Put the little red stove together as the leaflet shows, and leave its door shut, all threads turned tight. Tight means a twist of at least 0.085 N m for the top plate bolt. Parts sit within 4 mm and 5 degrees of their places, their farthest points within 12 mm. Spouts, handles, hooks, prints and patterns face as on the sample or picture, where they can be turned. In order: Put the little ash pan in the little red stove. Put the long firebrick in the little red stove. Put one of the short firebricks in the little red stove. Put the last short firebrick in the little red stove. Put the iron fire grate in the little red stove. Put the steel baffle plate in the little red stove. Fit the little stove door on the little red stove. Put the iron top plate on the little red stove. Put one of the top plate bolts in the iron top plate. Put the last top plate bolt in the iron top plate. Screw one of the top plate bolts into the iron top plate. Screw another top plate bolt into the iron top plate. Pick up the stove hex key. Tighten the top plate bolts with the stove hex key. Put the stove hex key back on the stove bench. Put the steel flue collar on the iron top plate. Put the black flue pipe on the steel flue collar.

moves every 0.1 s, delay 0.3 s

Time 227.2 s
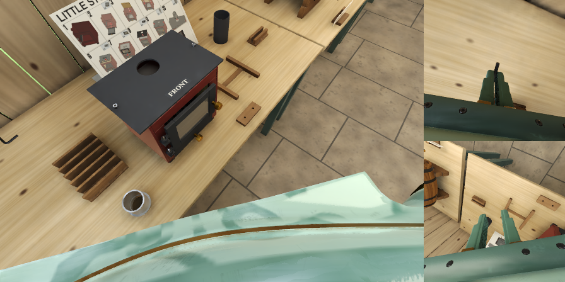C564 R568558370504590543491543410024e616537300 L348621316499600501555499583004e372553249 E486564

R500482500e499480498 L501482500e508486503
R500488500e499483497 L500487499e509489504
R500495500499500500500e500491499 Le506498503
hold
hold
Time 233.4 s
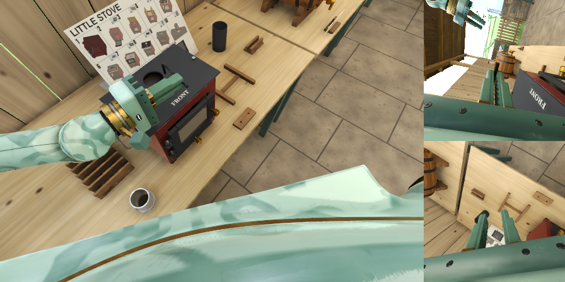C564 R562561372499591541502541409024e613537304 L484580325576499565500600501004e379558259 E486564

R456505482495469498500
R457505482495470497500
R457505482495470497500
R457505482495470496500
R458505482496470496500
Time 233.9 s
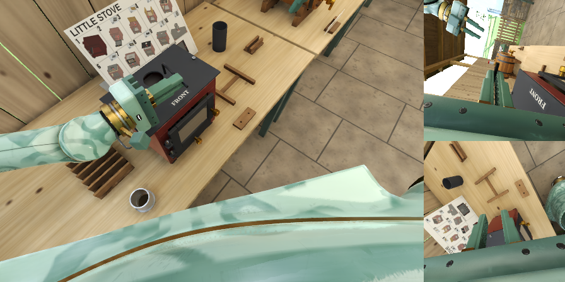C564 R539564363484595527551532420024e605539310 L484580325576499565501600501004e379558260 E486564

R459505482497470496500
R459504482498470495500
R459504483498471495500
R459505483498471495500
R459505483499470495500
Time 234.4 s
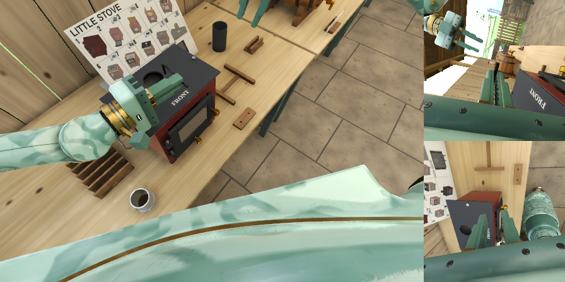C564 R516567354482598510589521459024e590541319 L484580325576499565501600501004e379558259 E486564

R460504483500471495500e456503507
R460504483501471495500e456505504
R460505484502470495500
R460505484502470495500
R462504485502471495500e459495497
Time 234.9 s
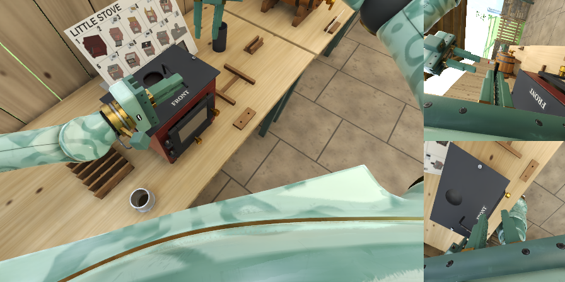C564 R494570345490599499599510512024e567541325 L484580325576499565501600501004e379558259 E486564

R466503487503475496500e463494496
R474502490503481497500e471499495
R487501495502490499500
hold
hold
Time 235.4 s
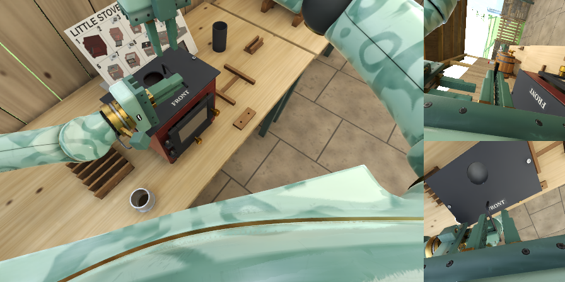C564 R474572337500600500580500560024e544540325 L484580325576499565501600501004e380558260 E486564

hold
hold
R499511500499500500500
R499522501499499501500
R500522501
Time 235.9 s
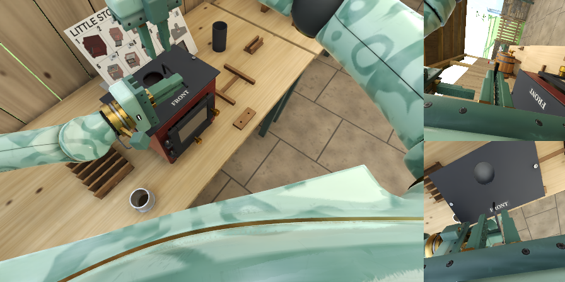C564 R472572336500600502577499564024e540540324 L484580325576499565501600501004e379558259 E486564

R500515500
R500512500
R500511499
R500507499
hold
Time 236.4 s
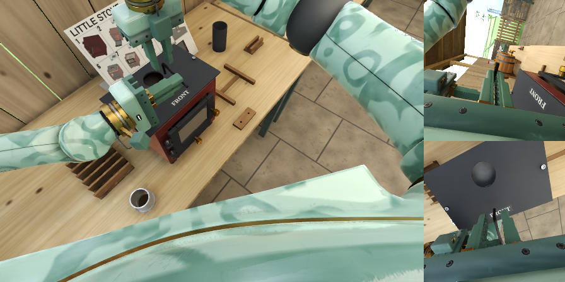C564 R471581337499600500576500565024e540548323 L484580325576499565501600501004e379558259 E486564

hold
hold
R500500500500500500476
hold
hold
R501499499
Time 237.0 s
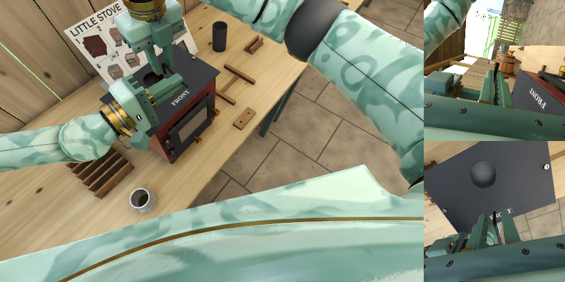C564 R471584337499600501576500565024e541550322 L484580325576499565501600501004e380558259 E486564

hold
hold
hold
L500500500500500500520
hold
hold
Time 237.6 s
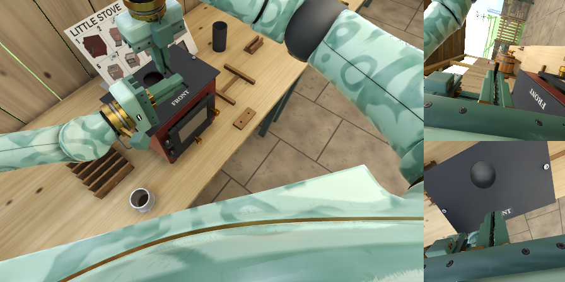C564 R472584337499600501576500565004e541550322 L484580325576499565500600501004e380558260 E486564

hold
L495500495
L485500486
L478501477
L475505469
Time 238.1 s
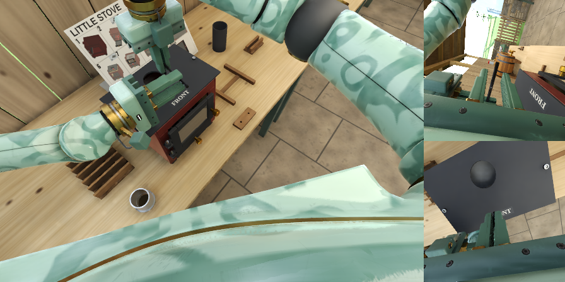C564 R472584337499600501576500565004e541550322 L484580325576499565500600501024e380558259 E486564

R503501506 L475509463e482496460
R509505518500502500500 L476513458e483493459
R516508530500503500500 L478514455
R521511540500504500500 L479515453
R523511544500505500500 L480513453
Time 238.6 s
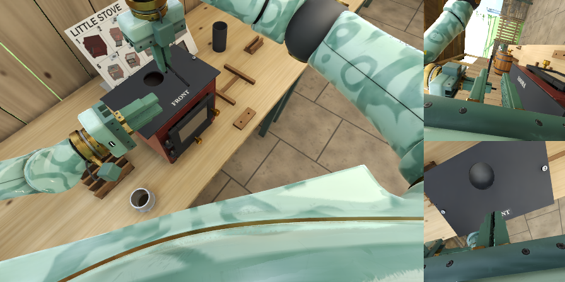C564 R473585339499600500576500565004e541551323 L472583310576499565500600501024e371558244 E486564

R523512545501505499500 L481513452
R520514538501505499500 L484512450
R513518526501504500500 L487512449
R507516513 L491510448
R503507505501501500500 L496507447
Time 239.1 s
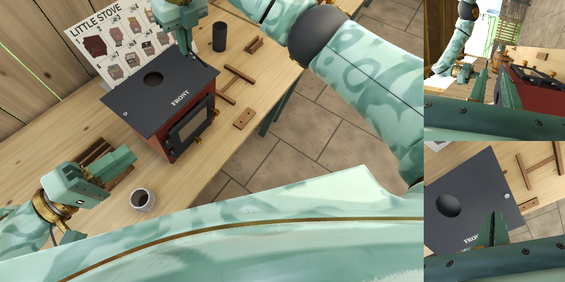C564 R484591360500600499581500558004e543554322 L460591285576500565500600500024e365552221 E486564

R501501501 L500505449
L504504456
L505502470
L503500486
hold
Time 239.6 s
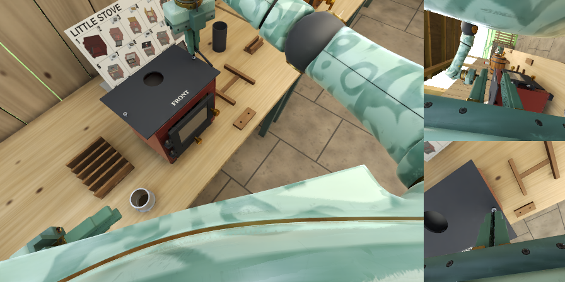C564 R486596366500600500583500556004e542556322 L457595258576500565500600500024e365546205 E486564

hold
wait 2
R500499500 L501501499
hold
R500499500
R500499500
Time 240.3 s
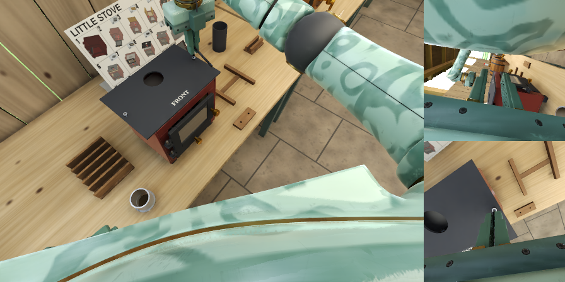C564 R486596366500600500583500556004e542556321 L458595252576499565500600501024e365545203 E486564

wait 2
R500502500
R500505500
R500506500
R500505500500503500500
R500503500500514500500
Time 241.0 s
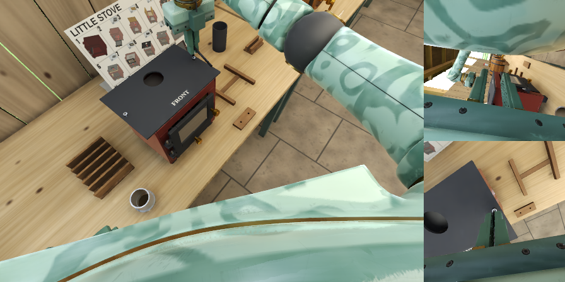C564 R486597366500600500583500555004e542556321 L458595252576499565500600501024e365545204 E486564

R500501499500526501500
R500501499500533501500
R500501499499532500500
R500500499499520500500
R500500499500507500500
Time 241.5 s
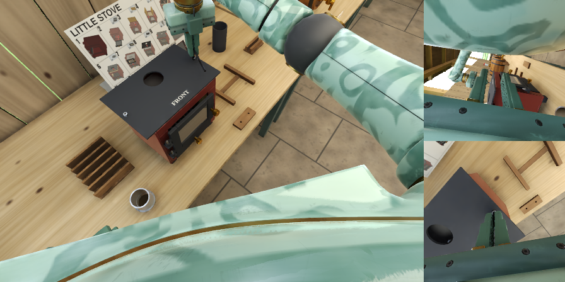C564 R486599366499600500595501532004e542557321 L458595252576499565500600501024e365545204 E486564

hold
hold
R500500499500492500500
R500500500500485500500
R500498500500488500500
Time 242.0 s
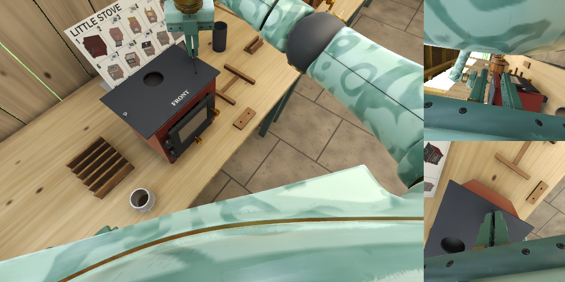C564 R486599366499600500600501509004e543556321 L458595252576499565500600501024e365545203 E486564

R500496500
R500496499500499500500
hold
R501499500
hold
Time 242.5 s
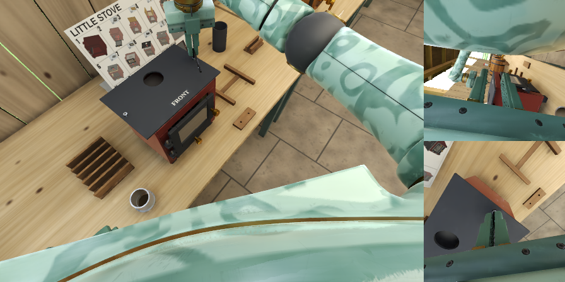C564 R486598366500600500597501523004e543556321 L458595252576499565500600501024e365545203 E486564

hold
hold
R497492495500503500500
R492484490500506500500
R485481482500511500500
R480484475500515500500
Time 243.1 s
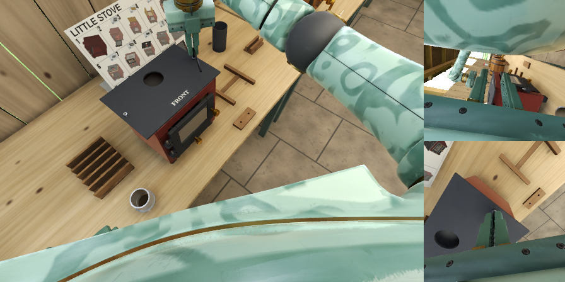C564 R486598366500600500597500523004e543556321 L458595252576499565500600501024e365545204 E486564

R477487471500517500500e492496499
R476489470499518500500
R476492470499518500500
R476494470499518500500
R476495470500518500500
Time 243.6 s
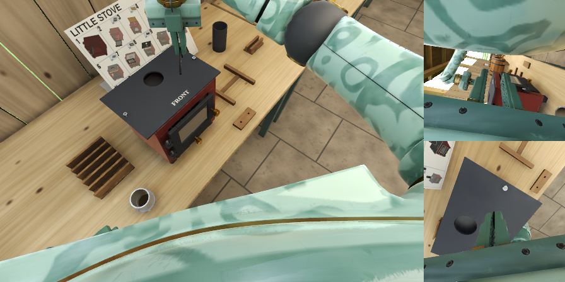C564 R478590356500600501600500502004e541552322 L458595252576499565500600501024e365545204 E486564

R476497470500518500500
R476500471499518500500
R476502470499518500500
R476503471500518500500
R476505471500518500500
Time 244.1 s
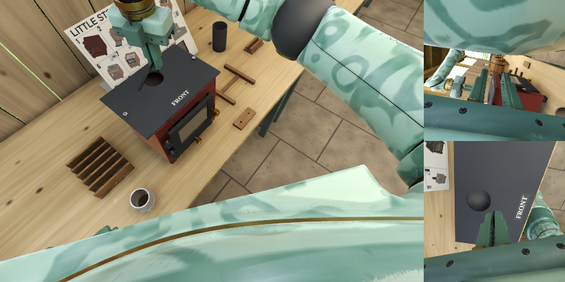C564 R465586340500600501595500469004e534548321 L458595252576499565500600501024e365545204 E486564

R477508471500518500500
R478510472500517501500
R482514478500513501500
R489517485500509500500
R495513492
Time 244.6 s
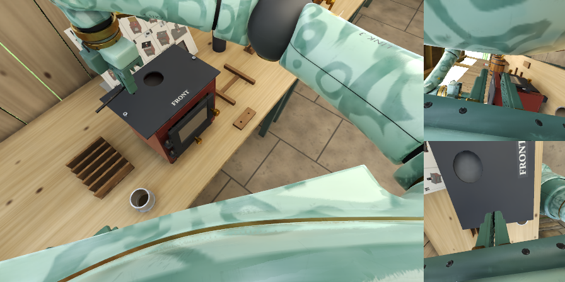C564 R452589324501600500579500439004e523545317 L458595252576499565500600501024e365545204 E486564

hold
hold
R500499500
hold
hold
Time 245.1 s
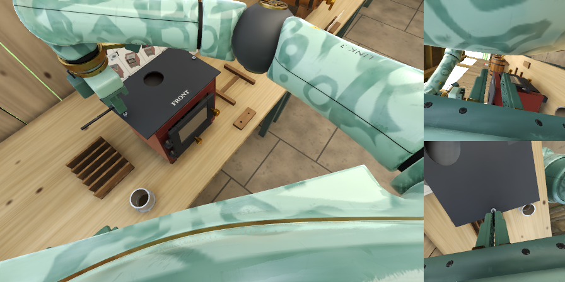C564 R446596317500600501569500428004e519548314 L458595252576499565500600501024e365545203 E486564

R500503500
R500506501
R500506501
R500505500500502501500
R500503500500514501500
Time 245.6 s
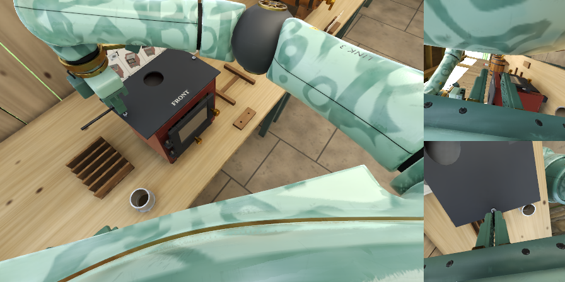C564 R446596317500600500569500428004e519548314 L458595252576499565500600501024e365545203 E486564

R500501500499527500500e500499500
R500501499499533500500
R500500499500532500500
R500500499500521500500
hold
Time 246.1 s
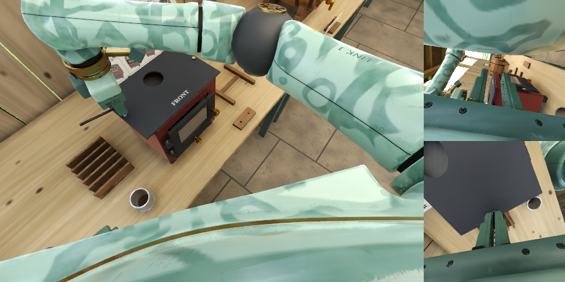C564 R446598318500600500548500412004e519549314 L458595252576499565500600501024e365545204 E486564

hold
R500500499500492500500
R500499499500485500500
R500497499500488500500
R500496499
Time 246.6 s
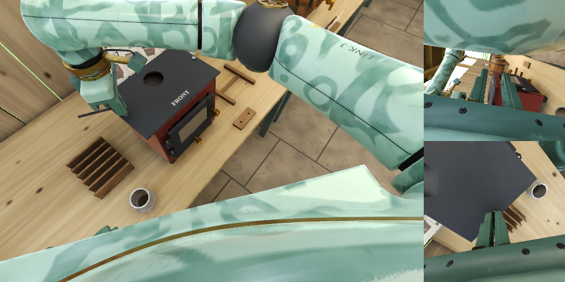C564 R446598317500600500527500404004e519548314 L458595252576499565500600501024e365545203 E486564

hold
hold
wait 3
R501499501
hold
hold
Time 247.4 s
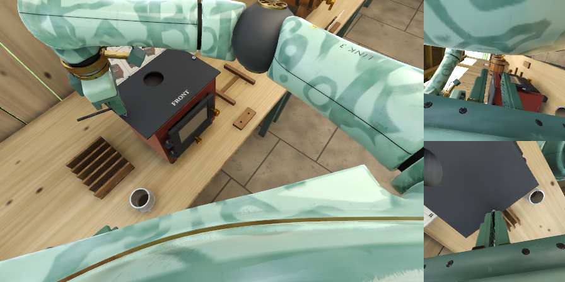C564 R446597317500600500540500408004e519548314 L458595252576499565500600501024e365545204 E486564

hold
R500493500500496500500
R501487500500491500500
R502489500500483500500
R502495501499475500500
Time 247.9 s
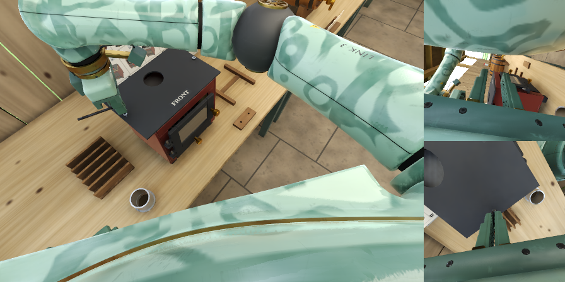C564 R446597318500600500541500409004e519548314 L458595252576499565500600501024e365545204 E486564

R504498502499470500500
R506498504500469500500 L500500502
R508496506501469500500 L498499514
R510496507500469500500 L497498529
R512496508500469500500 L498497542
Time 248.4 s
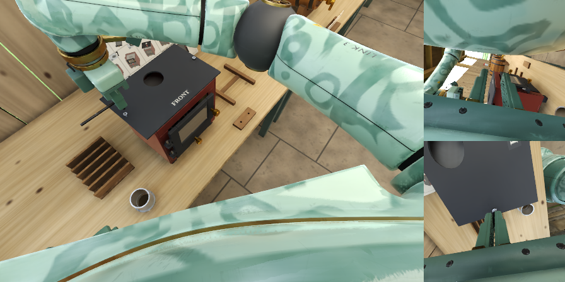C564 R447593318500600499574500433004e519548315 L458595252576499565500600501024e365545204 E486564

R513496509500470500500e510509503 L501494548
R516494511500469500500 L506492551499500500500
R518493512500469500500 L510490550
R520492515500469500500 L513488549500500500500e503516528
R522492516500469500500 L516488547
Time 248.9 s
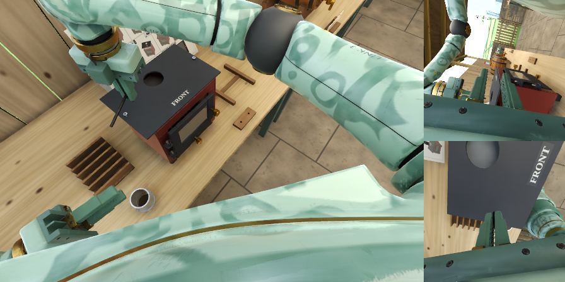C564 R453591323500600500599500484004e524551316 L458593271577499564500600501024e365548209 E486564

R524492517500469500500 L518487546
R526491518500470500500e521497508 L520486546
R525491518500473499500e521492509 L522486546500500501500
R522492516500478499500e519490508 L523485544
R513495509500487500500e512493505 L521486538
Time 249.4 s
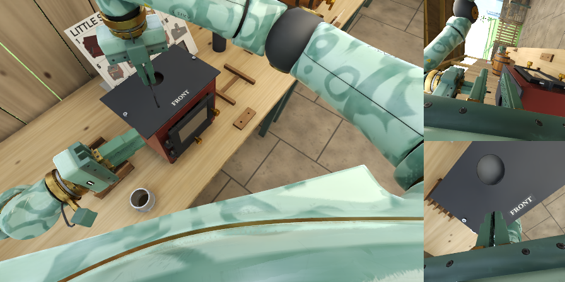C564 R465587331499600500591501541004e533553319 L466587297577499564501600501024e367556226 E486564

R504497503500495500500 L517489531
L510494518
R500500499 L503498506500500500500
hold
hold
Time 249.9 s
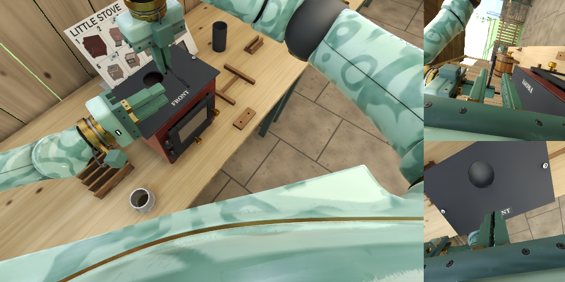C564 R472584337500600500577500564004e541550323 L476580318577499563500600501024e373562245 E486564

hold
hold
L505500504
L511500508
L514500510
L512500509
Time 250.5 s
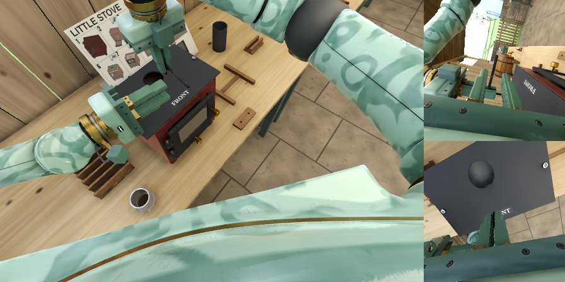C564 R472584337500600500577500564004e541550323 L477580318577499563500600500024e374562247 E486564

L509499507
L506499505
L505499504
L505500503
L504500502
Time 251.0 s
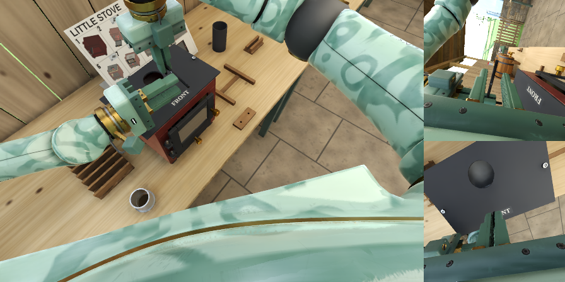C564 R472584337500600500577500564004e541550323 L482580323577499563500600501024e378563254 E486564

hold
hold
hold
L500499499500500500476
hold
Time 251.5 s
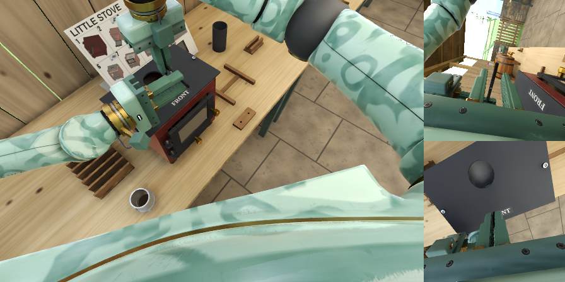C564 R472584337500600500577500564004e541550323 L485580325577499563500600501024e380564256 E486564

L500500500
hold
hold
R500499499
hold
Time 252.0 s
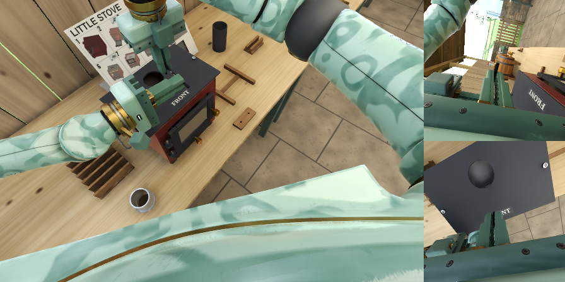C564 R472584337500600500577500564004e541550323 L485580325577499563500600501004e380564256 E486564

hold
R500499499500500500520
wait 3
R501493500
R500482500
R500473500
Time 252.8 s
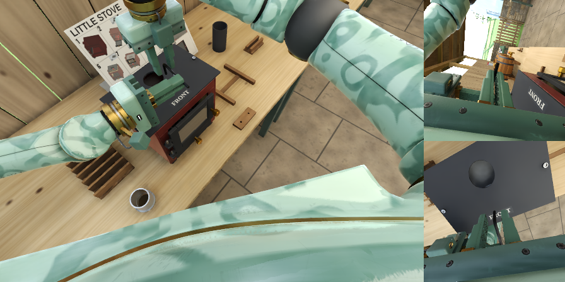C564 R472584337500600500577500564024e541550323 L484580325577499563500600500004e380564256 E486564

R500470500 L500499499
R501477500
R500488499
R500497499
hold
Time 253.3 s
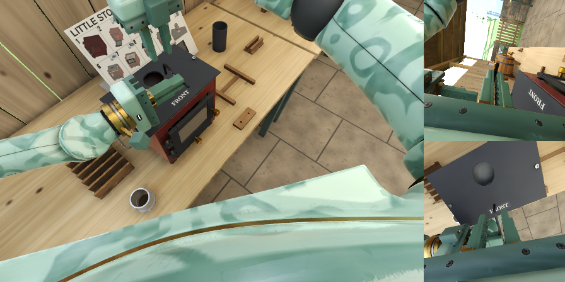C564 R472573337500600500577500564024e540542324 L484580325577499563500600500004e380564256 E486564

hold
R516498505500508502500 L486498509497492503500e495482505
R533496512501516505500 L471496518495483505500e492469508
R545495517501521506500 L462496523492477507500
R549495518502523506500 L457496523490474508500
R550494518502525506500e554503498 L453496520489472508500
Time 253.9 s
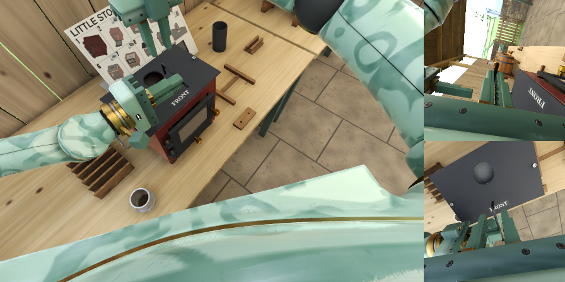C564 R474571338499600500580500560024e544539325 L482580326575501567499600499004e379561257 E486564

R551493519503525506500e553504494 L452496516488471507500
R551494519503525505500e549501491 L454496512488472505500
R552494520504525505500e547500488 L455495508488472504500
R552494519505525504500e545500485 L455494503488472502500
R551494519505524504500 L457495499487472501500
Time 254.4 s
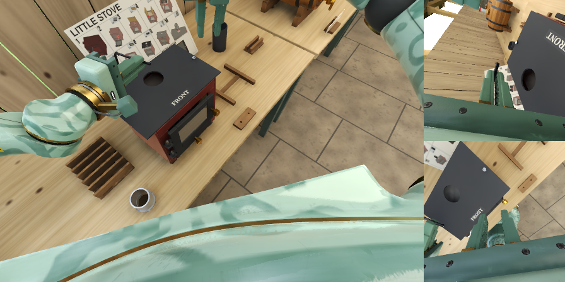C564 R500568348488599507597510522024e572541325 L459578337536523591492597479004e376546259 E486564

R551493520505524503500 L458495495487471500500
R553493520506524503500 L458495491487471499500e504490508
R554494520506524502500 L460494487488472497500e503487506
R553494520507525502500 L462493484489472496500e502486505
R553493520507525501500 L463493480489471495500
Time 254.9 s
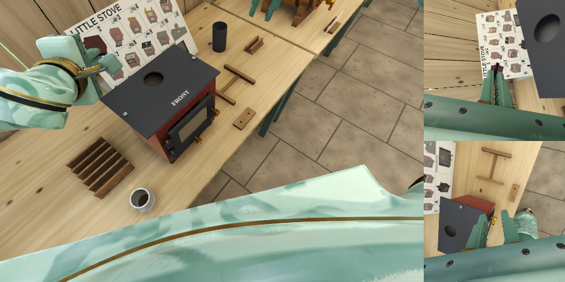C564 R528566359486597522596519477024e595541317 L436576339488545589506589455004e376541261 E486564

R553493519507525500500 L464494477489471494500
R549494517506522500500 L470494476491475493500
R540495514505518500500 L476495478493479494500
R524497508503511499500 L486497487496487496500
L495499495
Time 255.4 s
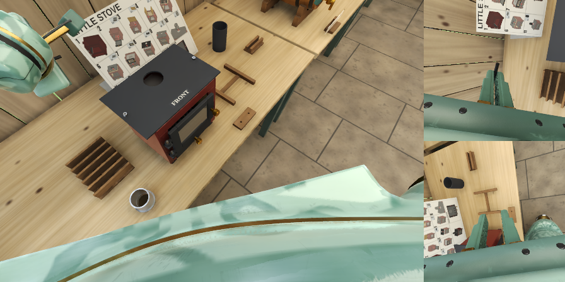C564 R557562370497593538575527440024e610539306 L415572330454564561538577448004e376533262 E486564

hold
hold
hold
R500499499
L500500500
